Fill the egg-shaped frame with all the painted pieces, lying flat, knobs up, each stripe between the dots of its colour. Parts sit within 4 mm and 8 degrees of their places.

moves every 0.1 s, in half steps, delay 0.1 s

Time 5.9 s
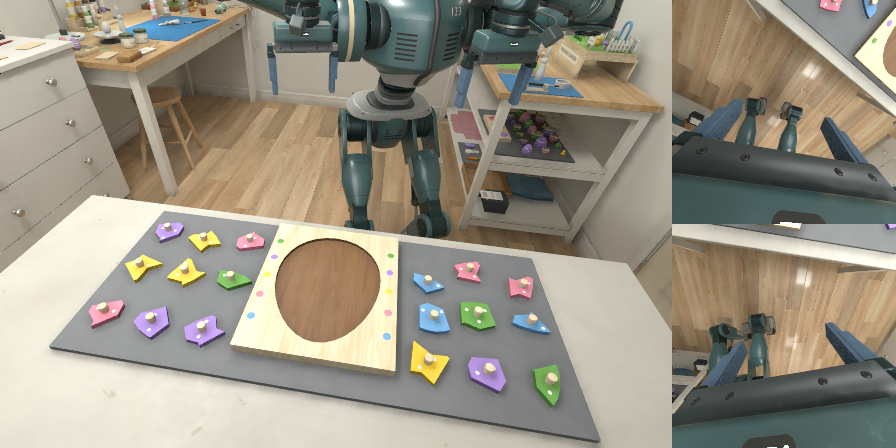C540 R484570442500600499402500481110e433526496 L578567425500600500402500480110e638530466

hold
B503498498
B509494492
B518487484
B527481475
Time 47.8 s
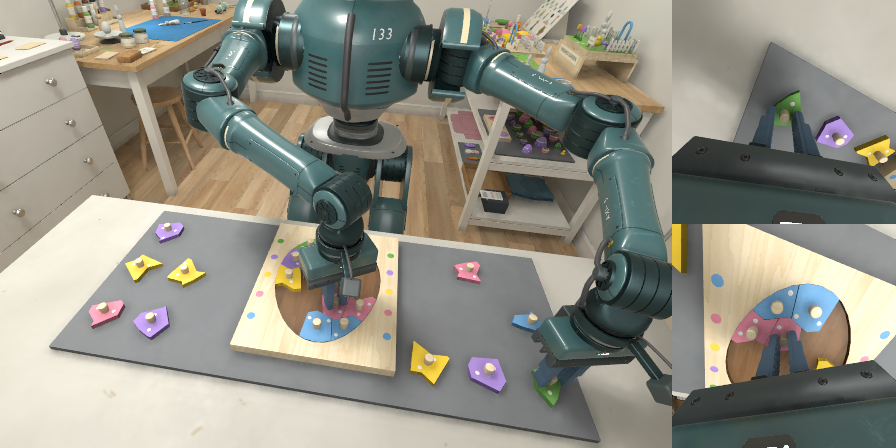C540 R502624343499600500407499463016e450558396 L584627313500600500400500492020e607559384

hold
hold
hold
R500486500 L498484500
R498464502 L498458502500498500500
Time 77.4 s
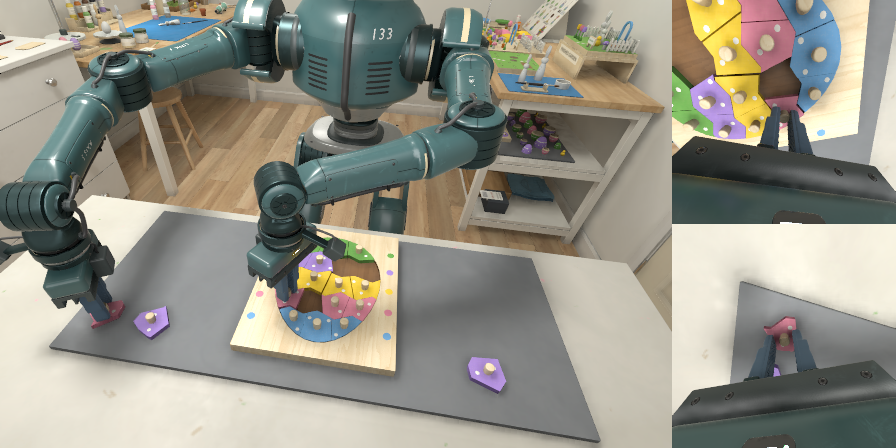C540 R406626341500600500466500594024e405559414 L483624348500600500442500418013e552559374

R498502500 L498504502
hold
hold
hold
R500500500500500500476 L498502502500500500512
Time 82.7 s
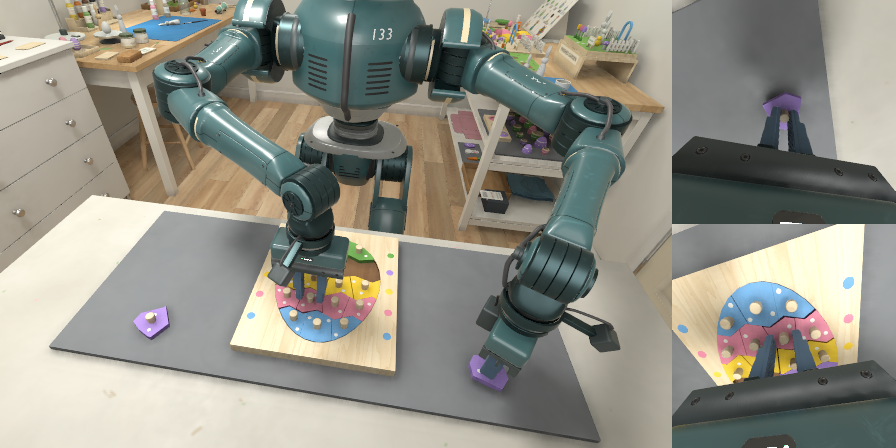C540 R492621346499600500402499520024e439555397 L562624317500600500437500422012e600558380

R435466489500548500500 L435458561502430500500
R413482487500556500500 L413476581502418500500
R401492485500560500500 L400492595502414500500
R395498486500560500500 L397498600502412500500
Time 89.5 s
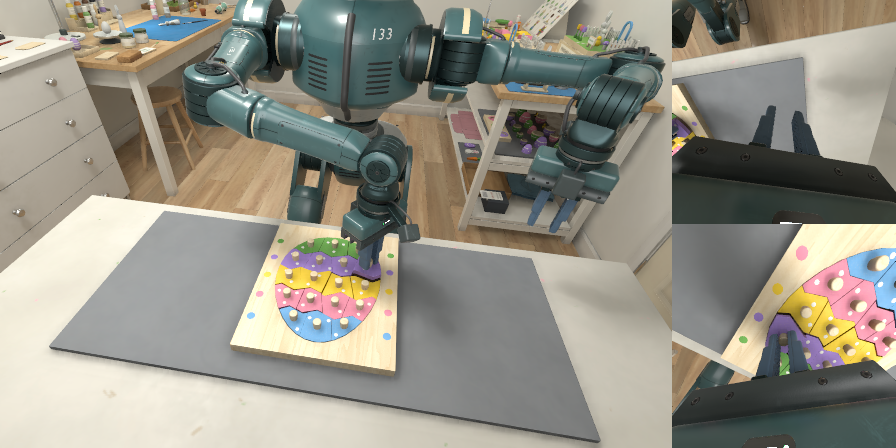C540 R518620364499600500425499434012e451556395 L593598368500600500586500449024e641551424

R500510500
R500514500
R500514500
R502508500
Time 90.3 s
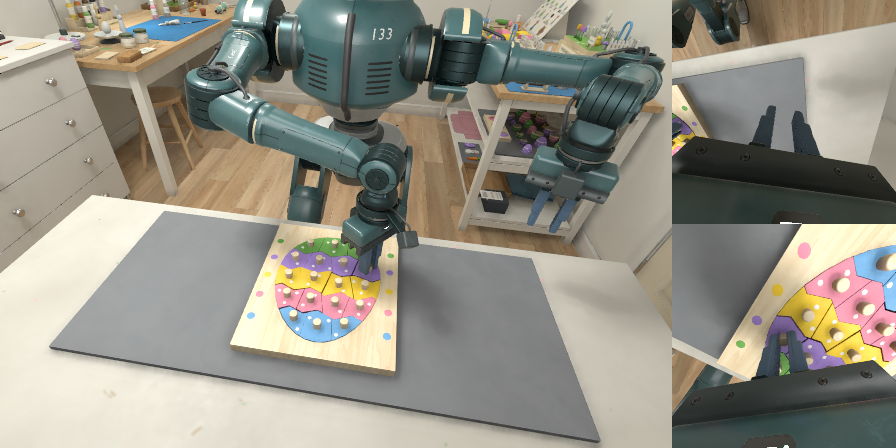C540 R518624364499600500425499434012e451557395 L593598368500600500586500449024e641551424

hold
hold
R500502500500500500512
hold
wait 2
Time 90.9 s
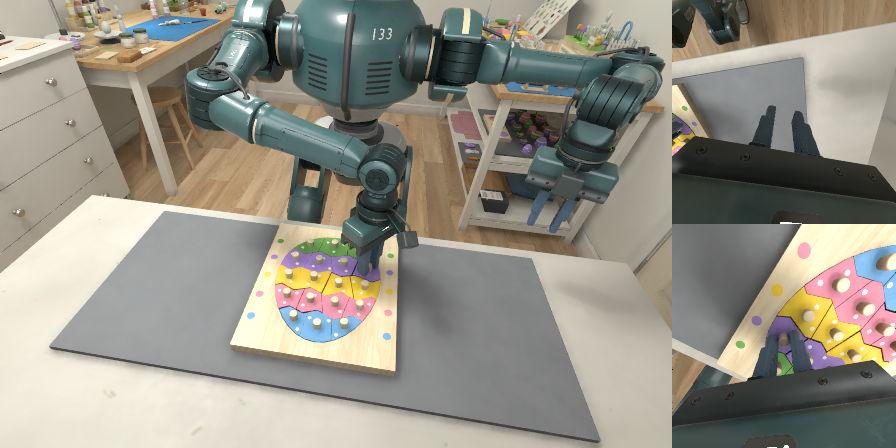C540 R518624364499600499424499434022e451557395 L593598368500600500586500449024e641551424

R500484500
R498454502
R483432505500502500500
R459430514500504500500
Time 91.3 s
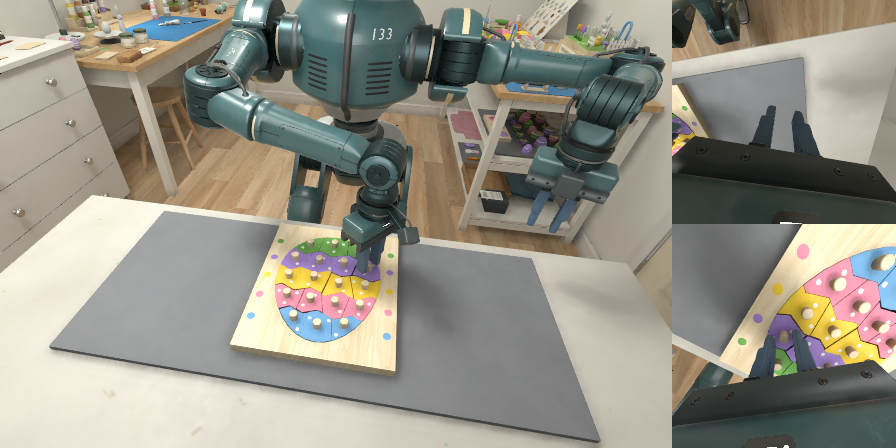C540 R518620364499600499425499434024e451555395 L593598368500600500586500449024e641551424

R430444525500506500500
R406460533500508500500
R393472538502508500500e392474532
R388476542502508500500
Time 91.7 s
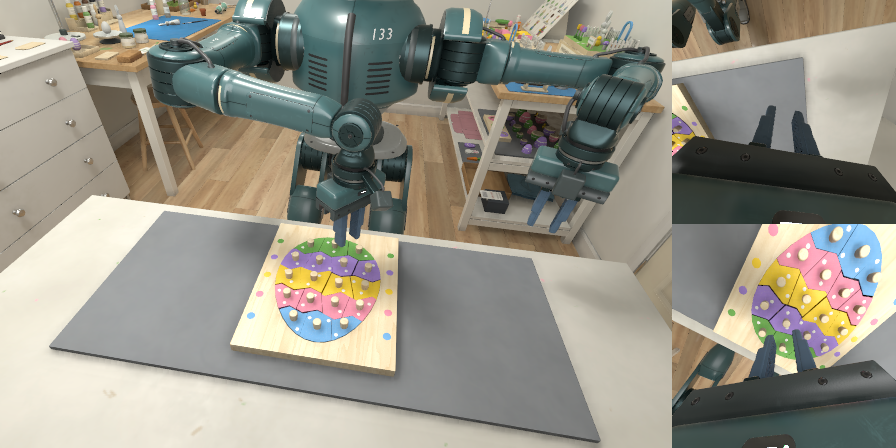C540 R505608369500600499422499438024e436548398 L593598368500600500586500449024e641551424

R386478543502508500500
R386480541500508500500
R386480541502508500500
R386480541502506500500
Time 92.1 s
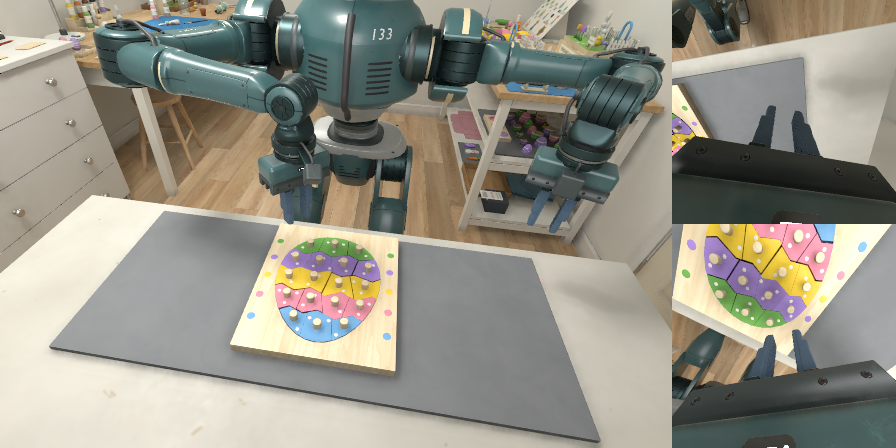C540 R485604376500600499419499442024e413545408 L593598368500600500586500449024e641551424

R388480542502506500500
R390482540502508502500
R408484533502508502500e440494578
R434486524500506500500e460490561
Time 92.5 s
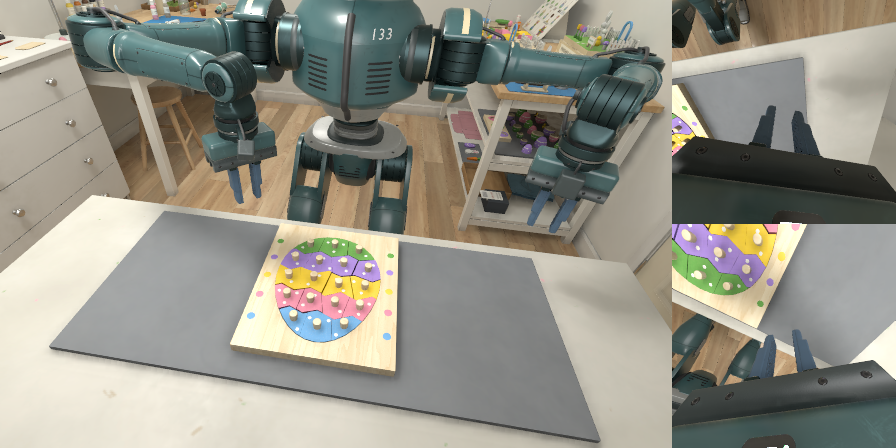C540 R458599386500600500416500446024e394545425 L593598368500600500586500449024e641551424

R461492513500504500500e476496538
R483498505
R496500501
hold
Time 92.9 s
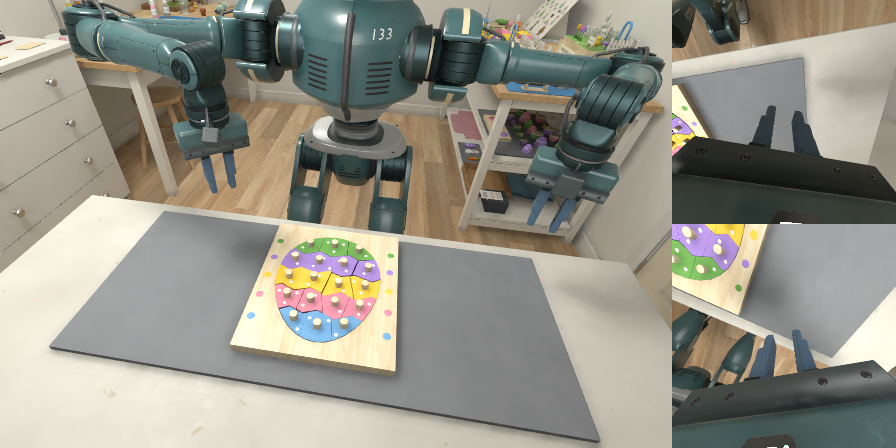C540 R449597389500600499414500449024e389544434 L593598368500600500586500449024e641551424

hold
hold
hold
hold
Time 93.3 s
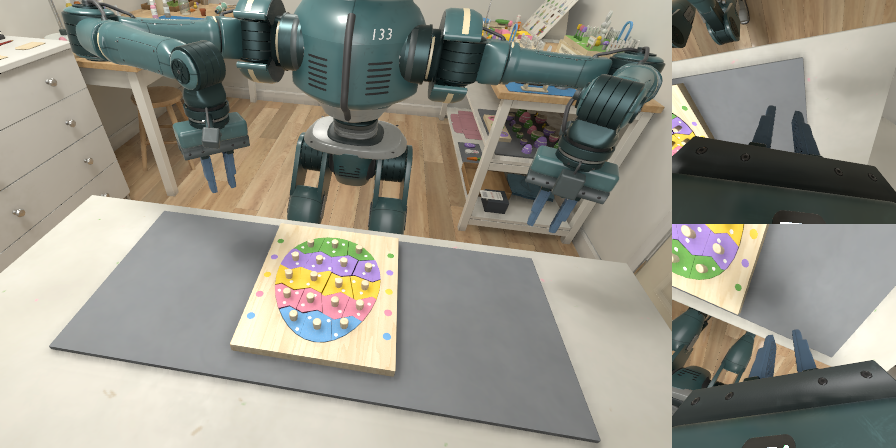C540 R449597389500600500414500449024e389544434 L593598368500600500586500449024e641551424

hold
hold
hold
hold
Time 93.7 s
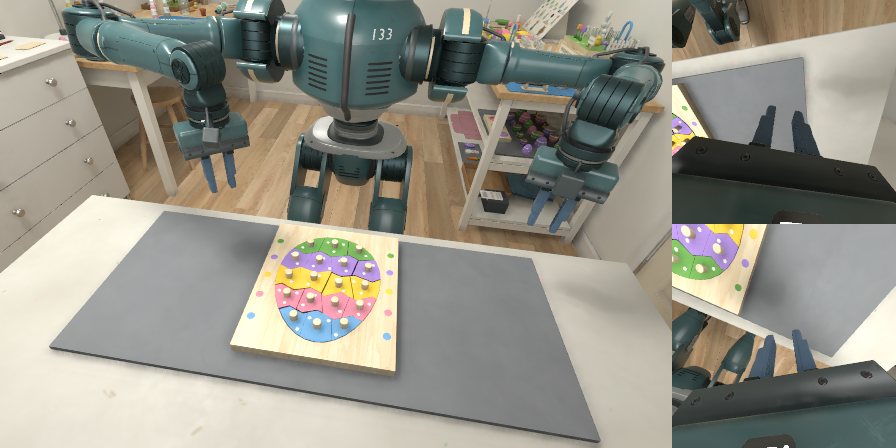C540 R449597389500600500414500449024e389544434 L593598368500600500586500449024e641551424

done
